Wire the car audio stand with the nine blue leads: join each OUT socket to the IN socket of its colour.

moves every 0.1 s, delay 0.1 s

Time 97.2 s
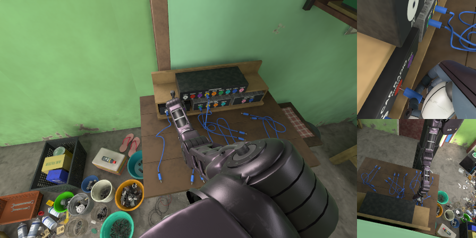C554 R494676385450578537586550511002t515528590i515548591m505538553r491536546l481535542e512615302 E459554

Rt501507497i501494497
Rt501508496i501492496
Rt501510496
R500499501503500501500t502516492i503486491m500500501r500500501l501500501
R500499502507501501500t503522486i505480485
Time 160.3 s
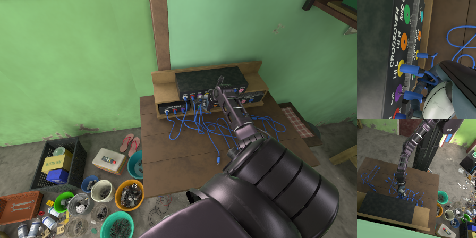C554 R525652392429541558551586500002t513529590i516548592m505537553r491536547l482535543e555611299 E459554

R499498502504508500500
hold
Rt502508497i501491496
hold
hold
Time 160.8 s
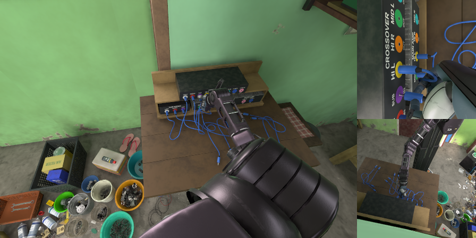C554 R526652392435538566551586500002t513529590i515548592m505537553r491536547l482535543e553613297 E459554

R499499502t504514493i503486491m500500501r500500501l500500501
R498499503t505522486i505479484
R497498507t506524483i506477481
R497497511r500500499
R497497512t506524483m500500499l500500499
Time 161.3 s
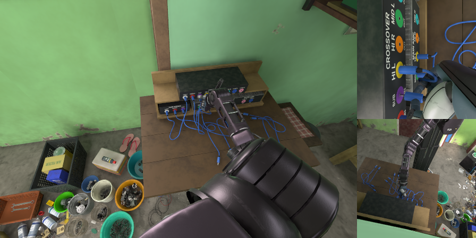C554 R525652393435539566551586499001t512529590i515548592m505537554r491536548l481535544e552612298 E459554

R496497514
R497498513
R497499509
R498500503
R500500498
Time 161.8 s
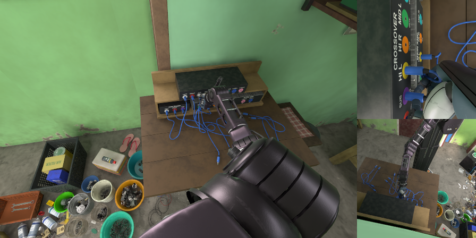C554 R525651396435539566551586499001t512530590i515548592m505538553r491536547l481535543e551612301 E459554

R500500497
hold
hold
Rt506524483
R499500498t505518489i504482487m500500502r500500501l501500501
Rt503505496i501496495m500500505r500498505l501499504
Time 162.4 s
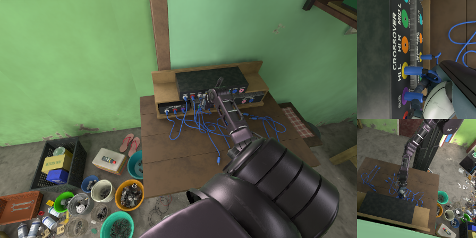C554 R525651394435538566551586500001t512530590i515548592m505538553r491536547l481535543e552612298 E459554

R499500498t502495500i499506499m500499509r500499505l501497505
Rt502493501i499508500m500499508r500498507l500499505
Rt501493501i499508500m500500508r500499506
Rt500497500i499504500m500501505r500499505l500501502
Ri500501500m500501504r500500504
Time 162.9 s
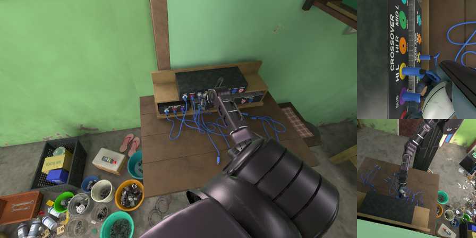C554 R525651394435538566551586500011t514523591i514556591m505536561r492533555l482533549e552612299 E459554

Rm500501504
Rt500501500i500499500m499502504r500501501l501499501
Rm499502504
hold
R499501498m500502504
R502499487r500500499
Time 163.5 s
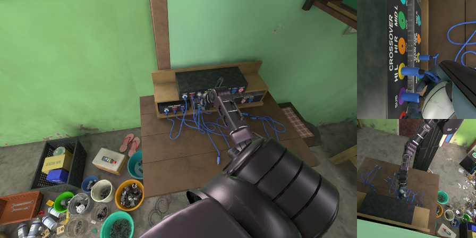C554 R526651394435538566551586500010t514523591i514556591m505536563r492534557l482532550e553612298 E459554

R506496473500498500500e520504476
R511494458501493499500m500501501e531502465
R513494449501488498500m500500499r500500499e536497460
R510499449500480494500m500500498
R505504456500473490500
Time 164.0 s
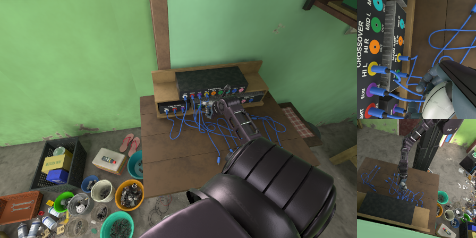C554 R530650374427541555553584508011t514524591i514556591m505538565r492534556l483532550e566612282 E459554

R501508463502469486500m500499498
R498510469503468485500
R496511472504467485500
R496510475505467486500
R496509479506467488500
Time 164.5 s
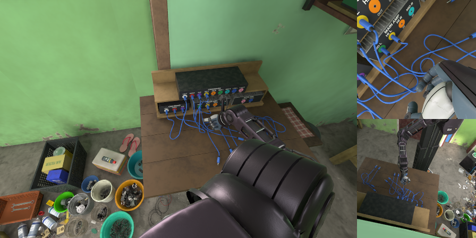C554 R530655357420557518559570541010t514524591i514556591m505537563r492534556l482532550e577605278 E459554

R496508483506466490500e516479512
R496507485506465492500
R496506487506465493500
R496505488506465494500
R496505488507464495500
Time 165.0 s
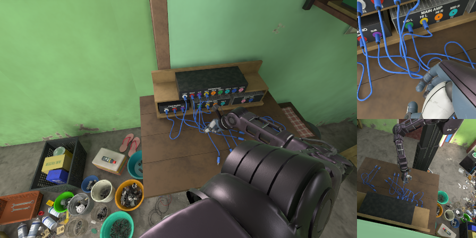C554 R528659347434571475528554579010t514524591i514556591m505537563r492534556l482532550e585593284 E459554

R496505488507464497500
R495505488507464498500
R495505489507464498500
R495505489507464499500
R495505489507464500500
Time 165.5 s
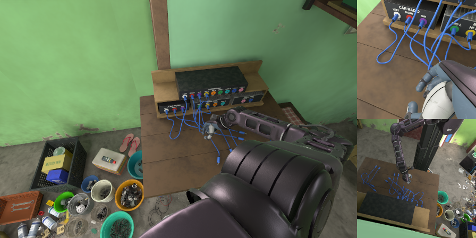C554 R527662341461578451476543587010t514524591i514556591m505537563r492534556l482532550e584589292 E459554

R495504489507463501500
R495504489507464502500
R495504488506464503500
R496505488505464503500
R496504488505463504500
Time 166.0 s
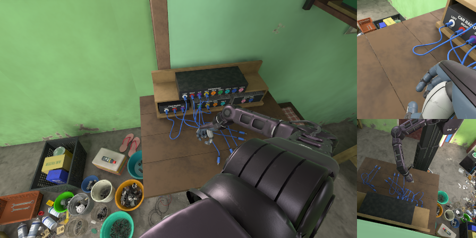C554 R526664335489582444430534563010t514524591i514556591m505537563r492534556l482532550e581591295 E459554

R496504488505464504500
R496504488504464505500
R496504488503464505500
R495504489503463506500e486500516
R496504489502464505500e487494521
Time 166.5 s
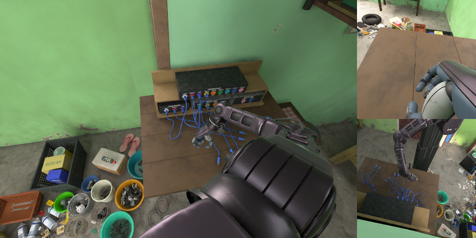C554 R525667329518587454403522504010t514524591i514556591m505537563r492534556l482532550e573595302 E459554

R497504489501464505500e486492522
R497504488500464506500e485493521
R498503488499465506500e484494519
R498504488499464506500e482496518
R497504488498464505500e481497517
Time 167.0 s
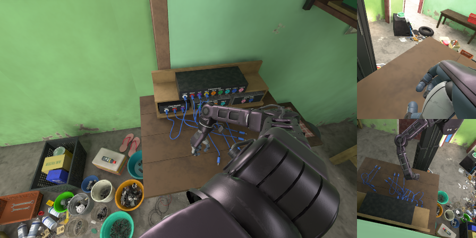C554 R525670324533590471418512445010t514524591i514556591m505537563r492534556l482532550e565591312 E459554

R497504488497464505500e480498516
R498504488497465504500e480497515
R498504488496466504500e480497514
R498503489496469503500e480496513
R499502491497473502500e482496512
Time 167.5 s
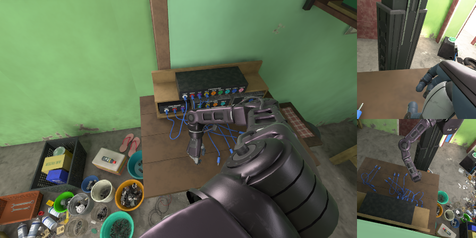C554 R524672319538592488464503407010t514524591i514556591m505537563r492534556l482532550e555590320 E459554

R499502493497478501500e484495510
R499501495498487501500
hold
hold
R500500499500500500500
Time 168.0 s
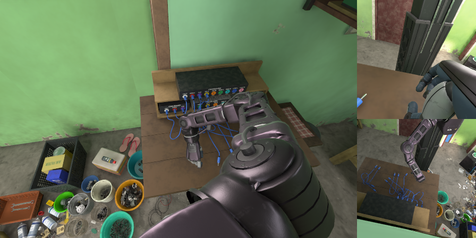C554 R524672318539592494484500401010t514524591i514556591m505537563r492534556l482532550e551589322 E459554

R500500499
hold
B500498500
B499490499
B498480499
B498469498
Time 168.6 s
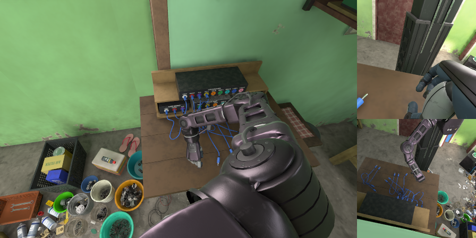C554 R525672318539592494484500401010t514524591i514556591m505537563r492534556l482532550e554589324 E459554

B498460497
B497452496
B496448497
B496445497
B496445496
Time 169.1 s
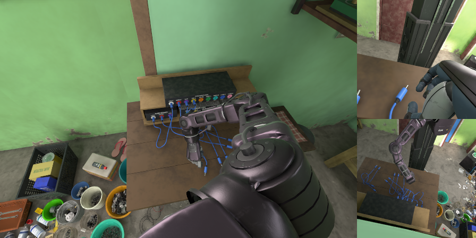C554 R525673318539592494484500401010t514524591i514556591m505537563r492534556l482532550e552589322 E459554

B496447496
B496452496
B497457497
B498466498
B499476499
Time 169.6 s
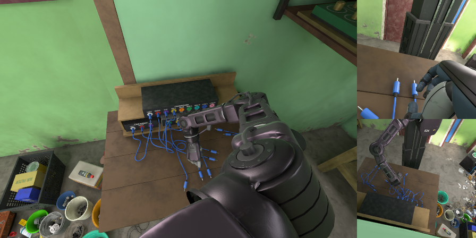C554 R524673317539592494484500401010t514524591i514556591m505537563r492534556l482532550e552589323 E459554

B499487499
hold
hold
hold
hold
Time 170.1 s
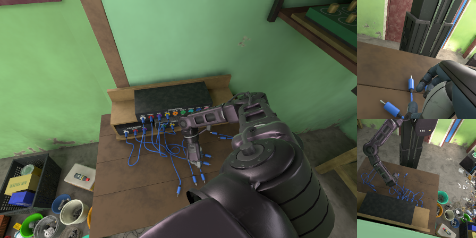C554 R524672317539592494484500401010t514524591i514556591m505537563r492534556l482532550e551589323 E459554

hold
hold
hold
hold
R498493509e497492506
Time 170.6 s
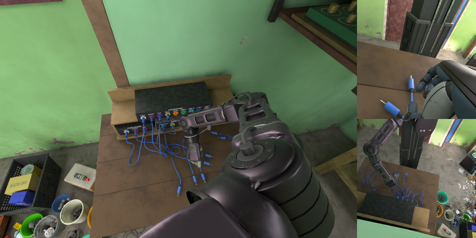C554 R524672318539592494484500401010t514524591i514556591m505537563r492534556l482532550e551589322 E459554

R497488519500501500500e492486511
R496495528e482490512
R497508528500501500500e474500509
R497518520500501500500e471508505
R498521510e476511500
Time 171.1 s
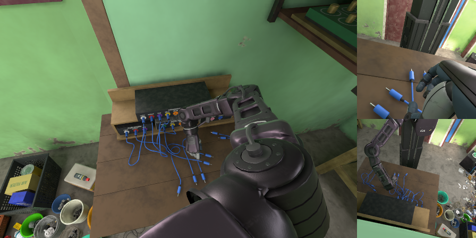C554 R523672328538592493482500402010t514524591i514556591m505537563r492534556l482532550e542586327 E459554

R499514503
hold
hold
hold
R509501498
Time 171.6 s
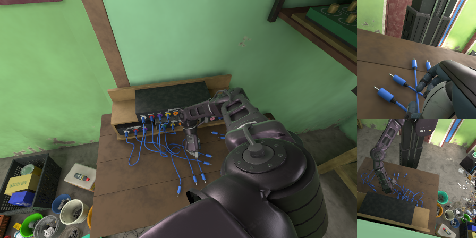C554 R523677330538592493482500402010t514524591i514556591m505537563r492534556l482532550e538589326 E459554

R519503497e507495502
R525506497500499500500e507495501
R523508498e503499500
R514513498
R505515498
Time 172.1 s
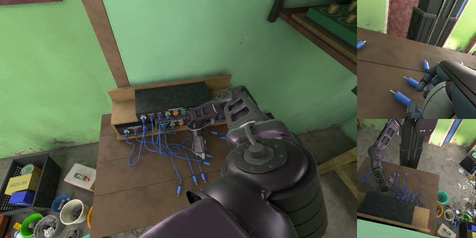C554 R533680329538592493483500402010t514524591i514556591m505537563r492534556l482532550e540588326 E459554

R500514498
R500511499
hold
R499502499
hold
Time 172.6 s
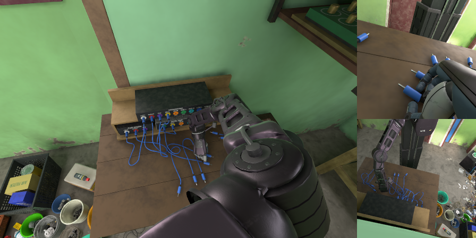C554 R533686329538592493483500401010t514524590i514555591m505537563r492534556l482532550e537593324 E459554

hold
hold
Rt500504500i501496500
R500500499
Rt500504500i501496500
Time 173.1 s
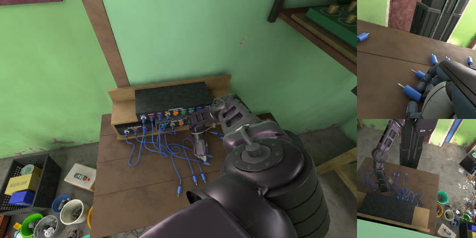C554 R533686329538592493483500401009t515524590i515555591m505537563r492534556l482532550e537593324 E459554

Ri500495500
hold
Rt499500500i499500500
Rt500502498i501497498m500500499r500500499l500500499
Rt501508496i502492495m500500497r500500497l500500498
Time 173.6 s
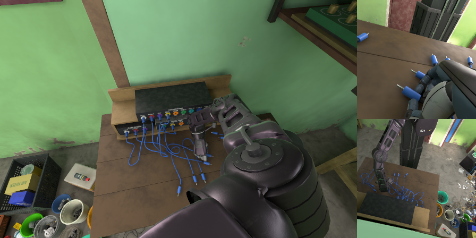C554 R533686329538592493483500401004t515527590i515550592m505537563r492534556l482532550e537593324 E459554

Rt501511494i502488493
Rt501506497i501493496m500500497l501500498
R499499499t500504499i500495499m500500497r500500498l501500498
Rr500500498
Rm500500497r500500498l500500498
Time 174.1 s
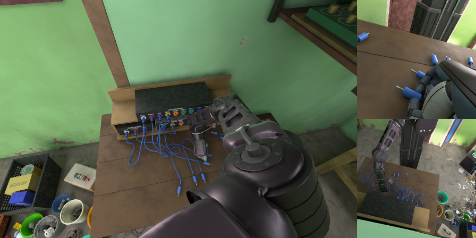C554 R533686329538592493483500401002t515528589i515548591m505537558r492534553l483533547e537593324 E459554

Rt501505498r500500498l500500498
hold
Ri501495497m500500498r500500498l500501498
R500498499
R499492499501503499500
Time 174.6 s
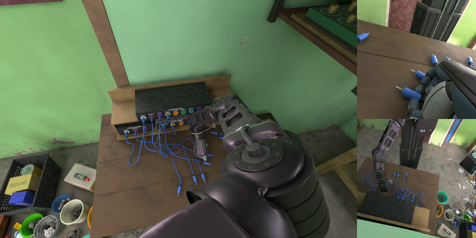C554 R533686329538592493483500401002t515528590i515548591m505537555r492533550l482533544e537593324 E459554

R498484500501507499500m500501498r500501498l500501499
R496480502502515500500
R495480503503523499500
R494482503504529498500
R493485504504532498500r499501499l500501500e521485501
